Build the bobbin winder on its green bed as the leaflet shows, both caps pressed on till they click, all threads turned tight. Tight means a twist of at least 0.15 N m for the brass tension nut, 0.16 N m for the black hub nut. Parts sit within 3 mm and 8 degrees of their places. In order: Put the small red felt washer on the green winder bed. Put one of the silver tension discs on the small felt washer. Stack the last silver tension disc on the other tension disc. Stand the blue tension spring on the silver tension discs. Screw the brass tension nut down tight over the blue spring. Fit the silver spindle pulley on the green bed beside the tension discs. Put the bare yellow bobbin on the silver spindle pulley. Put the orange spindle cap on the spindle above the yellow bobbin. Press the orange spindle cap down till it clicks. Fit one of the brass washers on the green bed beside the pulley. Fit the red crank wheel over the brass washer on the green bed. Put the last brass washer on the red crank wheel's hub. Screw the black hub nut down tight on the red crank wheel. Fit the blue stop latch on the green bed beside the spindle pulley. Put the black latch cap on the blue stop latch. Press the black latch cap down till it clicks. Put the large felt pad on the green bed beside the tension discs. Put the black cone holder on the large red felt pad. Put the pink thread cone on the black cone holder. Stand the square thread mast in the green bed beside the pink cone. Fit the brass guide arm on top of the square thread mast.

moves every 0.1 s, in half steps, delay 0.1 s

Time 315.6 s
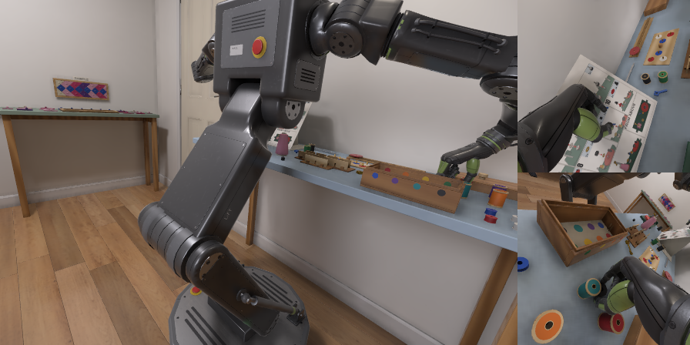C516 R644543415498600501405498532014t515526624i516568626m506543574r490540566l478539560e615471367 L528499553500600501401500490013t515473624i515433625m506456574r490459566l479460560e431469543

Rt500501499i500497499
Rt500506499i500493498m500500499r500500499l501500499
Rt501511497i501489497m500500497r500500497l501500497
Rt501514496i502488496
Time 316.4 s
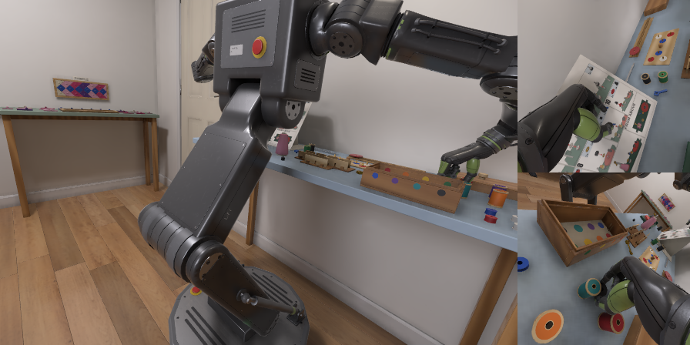C516 R644543415498600501405498532012t515528624i516566626m506544569r490540561l479539556e615471367 L528499553500600501401500490013t515473624i515433625m506456574r490459566l479460560e431469543

hold
R499494498m500500497r500501497l500500498 L499496498
R499482498 L499484498
R497464500m500500497l500501498 L497474500
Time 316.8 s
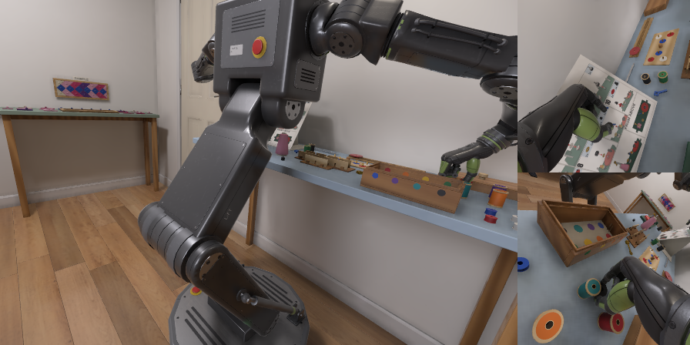C516 R644543415498600501405498532012t515528624i515565626m507544566r490541558l479539553e615471367 L529499553500600500401500490013t515473624i515433625m506456574r490459566l479460560e431469544

R494442499 L497472500
R488426504m500501498r499501499l500501499 L497478500
R461434531 L497490500
R426450561500496500500e496482488
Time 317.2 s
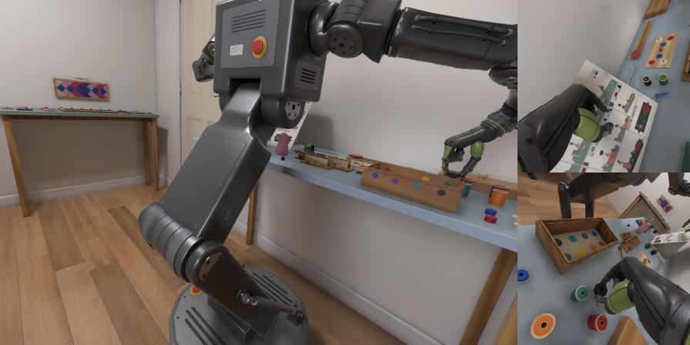C516 R642530416499600501405499532012t515528624i515565626m507544563r490541557l478540552e615467363 L529494553500600501401500490013t515473624i515433625m506456574r490459566l479460560e432468544

R406462578500494500500t500513497i502486496r500501499l500501499e502488499 L497502500
R401468582500494500500
R399472583501494502500
R399472583501494502500
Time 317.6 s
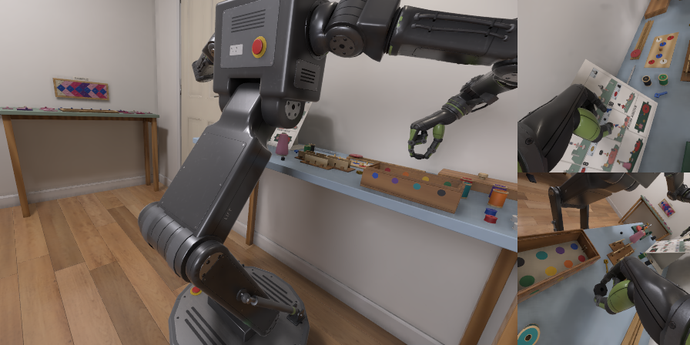C516 R622522432500600500404500528012t515528624i515565626m507545563r490542556l478541551e615465362 L528495553500600500401500490013t515473624i515433625m506456574r490459566l479460560e432468544

R399474583501494502500
R398474581501494502500e519516558
R397474582501494502500e520516569
R399472583503492500500e519518580
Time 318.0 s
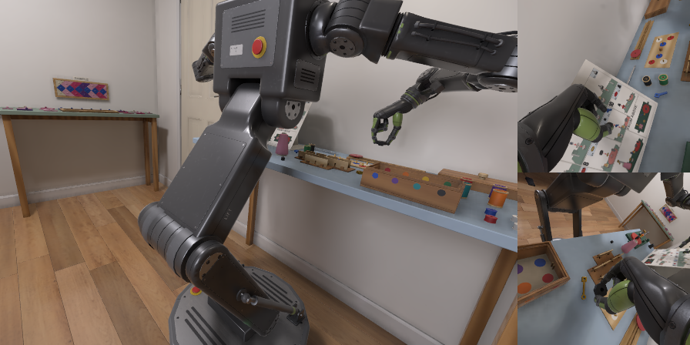C516 R600517450499600500403499523012t514528624i515565626m507545563r490542556l478541551e618468372 L528495553500600501401500490013t515473624i515433625m506456574r490459566l479460560e432468544

R398472581500492500500e515520593
R400474580500494500500e511516603
R406478575501496502500e504512601
R415480567501496502500 L499498498
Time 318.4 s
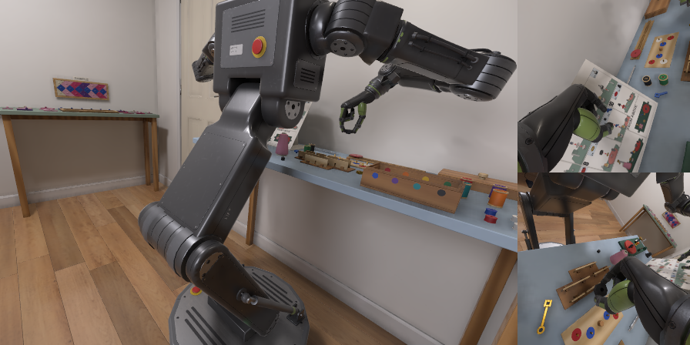C516 R580512465500600499402500518012t514528624i515565626m507545563r490542556l478541551e621472393 L528495553500600501401500490013t515473624i515433625m506456574r490459566l479460560e432468544

R428484554503496500500
R443492544502496499500
R460502529
R475510516
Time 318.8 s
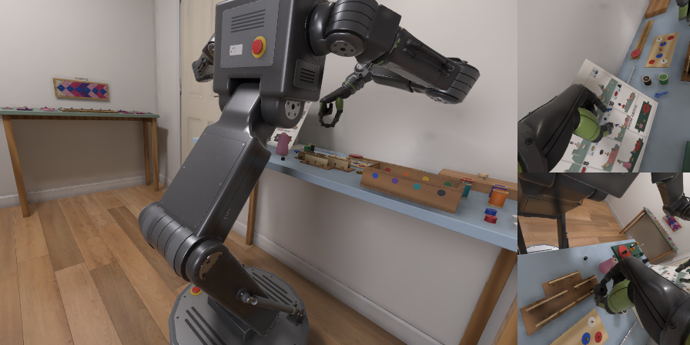C516 R563509479500600499401500515012t514528624i515565626m507545563r490542556l478541551e620474411 L528495553500600501401500490013t515473624i515433625m506456574r490459566l479460560e432468544

R489510505501500502500
R499506498
hold
hold
